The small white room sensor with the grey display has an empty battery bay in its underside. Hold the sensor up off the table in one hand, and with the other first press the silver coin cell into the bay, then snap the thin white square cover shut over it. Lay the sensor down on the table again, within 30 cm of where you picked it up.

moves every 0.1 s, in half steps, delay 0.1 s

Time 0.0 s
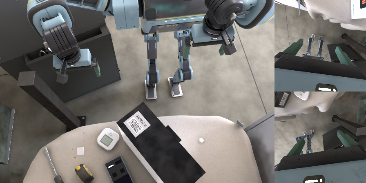C566 R440674348500600500401500489110e410637416 L544659357499600500401499490110e610631389

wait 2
R496500501
R489498501498502499500
R485498501497506497500
R478498501497508497500
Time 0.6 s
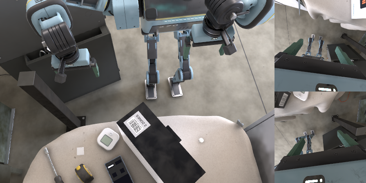C566 R438674348501600499400501490110e409637417 L544659357499600500401500490110e610631389

R472498501496508494500e490508518
R467498503496510494500e488510523
R463498504494512494500e484516522
R458500505494512492500e480522523
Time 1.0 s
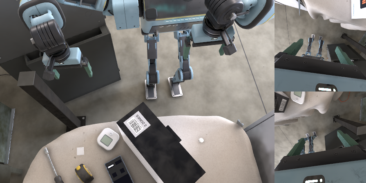C566 R431674348505600495400505499110e406641422 L544659357499600500401500490110e610631389

R454504505493512491500e479524524
R451506506493514491500e478528526
R451510506493514489500e479532524
R449514506494514487500e478538522
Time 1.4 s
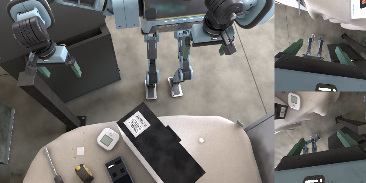C566 R422675349511599489401512507110e402645426 L544659357499600500401499490110e610631389

R450518504494514485500e478542520
R453524503494514485500e479546518
R458530500494514485500e480550514
R461532495493512485500e482552511
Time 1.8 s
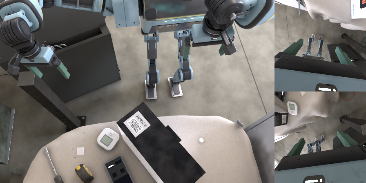C566 R411679350521596483404524517110e397655430 L544659357499600500401500490110e610631389

R467536491495510484500
R475540487495508484500
R483544481495508484500e488560492
R491544476497506484500e493558485
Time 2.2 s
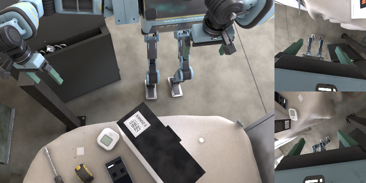C566 R404688348532592477410537522110e393667431 L544659357499600500401499490110e610631389

R500544470497502484500e495556473
R509542463496500486500e499550466
R519536456498498489500e505546461
R526534454498496489500e507542456
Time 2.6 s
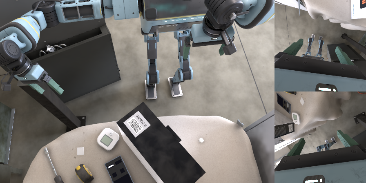C566 R406698340543587474415549522110e393681423 L544659357500600500401500490110e610631389

R535528449497494490500e510534453
R542522445498494493500e515526446
R549512445497492497500e518520443
R553504444496490499500e521514444
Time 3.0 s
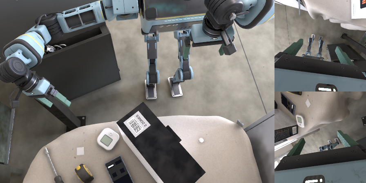C566 R413703329549584475417553518110e395687415 L544659357500600500401500490110e610630389

R555498445496490501500e523504445
R556496449499488504500e526492443
R553500457501486509500e528488444
R545506467505484516500e528482448
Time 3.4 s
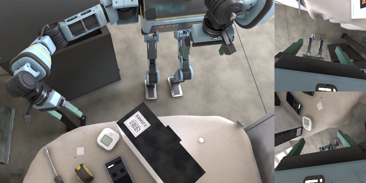C566 R426702317549585479415551508110e402687399 L544659357500600500401500490110e610631389

R536510476508482520500e528478455
R529506483508482520500e527472459
R524500485507484522500e527472465
R519494488507486523500e526468467
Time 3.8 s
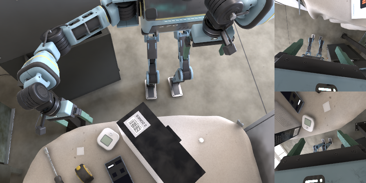C566 R433704313539591489408539500110e406683391 L544659357500600500401500490110e610631389

R517490489505488523500e528466469 Le500502500
R512486489505490523500e526468473 Le498502499
R508482490505490523500e527466478
R503480492504492520500e524466481
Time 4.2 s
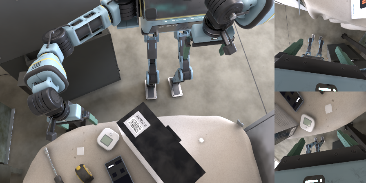C566 R436701310523597496403523493110e412676385 L544659357500600500401500490110e610631389

R500478494502494520500e519466488
R498478495502496518500e519472488
R498478495501496515500e517476489
R497484497502496513500e513482492
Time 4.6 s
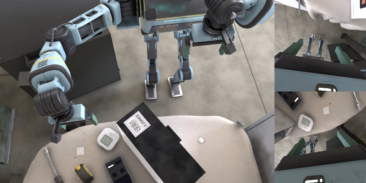C566 R436696309508600499401508489110e418668381 L544659357500600500401500490110e610631389

R496482499502498511500e512480496
R496486499501498509500e510484497
R498490499500498506500e507486498
R500494500501500504500
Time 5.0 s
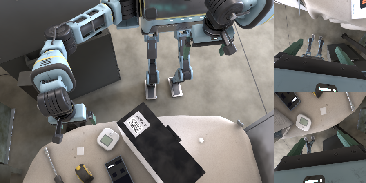C566 R435693309502600500401502487110e420665380 L544659357499600500401500490110e610631389

R500498500
hold
hold
R498510493
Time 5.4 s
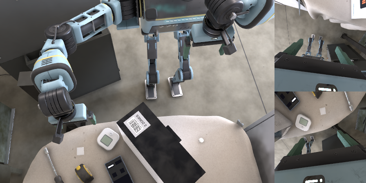C566 R435693309500600500401500487110e420663379 L544659357500600500401500490110e610631389

R496522486500500500473
R493542472
R490558461499500502460
R489572452499498502460
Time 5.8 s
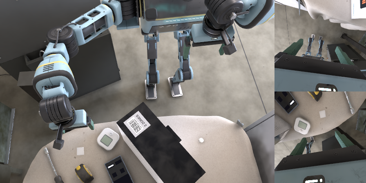C566 R434699304500600500401500487089e422665378 L544659357500600500401500490110e610631389

R490578450498498499460
R491570459
R493558470
R497538484
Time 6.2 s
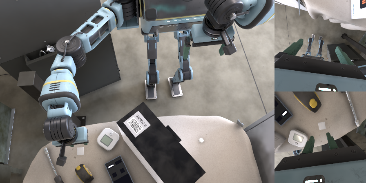C566 R432716294500600500401500487042e429673370 L544659357500600500401500490110e610631389

R498522493
R499508497
hold
hold
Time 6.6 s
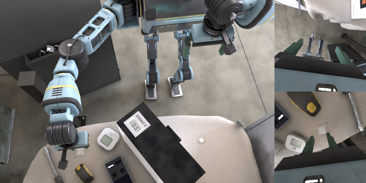C566 R431719293500600500401500487042e430675370 L544659357500600500401500490110e610631389

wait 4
R495508496502502501500
R493518491502502501496
R491526489500502500500
R491528489499502502500
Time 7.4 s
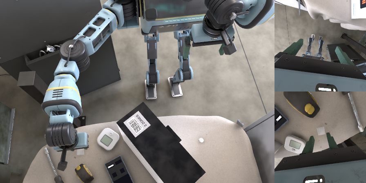C566 R430722292500600500401500488038e432676368 L544659357499600500401500490110e610631389

R496524494
R501516498
hold
hold
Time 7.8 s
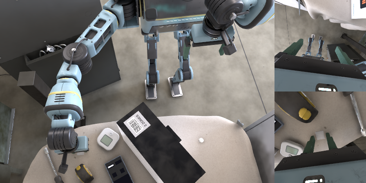C566 R430726291499600500401499489038e433678367 L544659357500600500401500490110e610631389

hold
R500504500
R500508500
R500512500
R500514500
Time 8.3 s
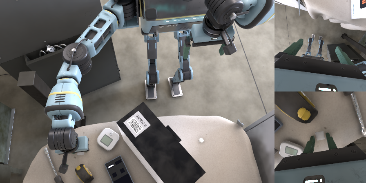C566 R430727291499600500401499489038e433678367 L544659357500600500401500490110e610631389

R500514500
R500518500
hold
R498516499502500501500
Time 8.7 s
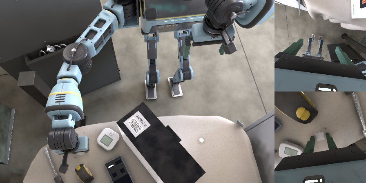C566 R430728291500600500401500489037e432679368 L544659357499600500401499490110e610631389

R500516500502500501490
R500516500501500503490
R498516499501500503490
R494514498501500503495
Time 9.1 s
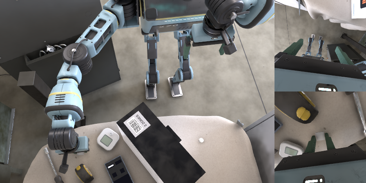C566 R430728291501600500401501489029e433679367 L545659357499600500401499490110e610631389

R494516498
hold
hold
hold
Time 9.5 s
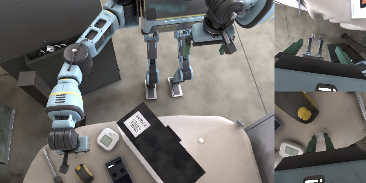C566 R430728291500600500401501489027e433679367 L545659357499600500401499490110e610631389

hold
hold
hold
hold
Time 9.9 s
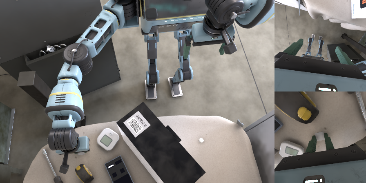C566 R430728291500600500401501489027e433679367 L545659357499600500401499490110e610631389

hold
hold
hold
hold
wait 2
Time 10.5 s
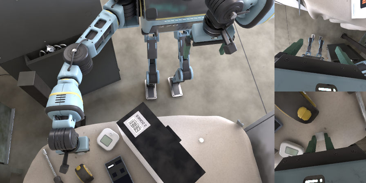C566 R430728291500600500401500489027e433679367 L545659357499600500401499490110e610631389

hold
hold
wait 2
R496506499 L496500492498502506500
R499492502500502500500 L492500487495506513488
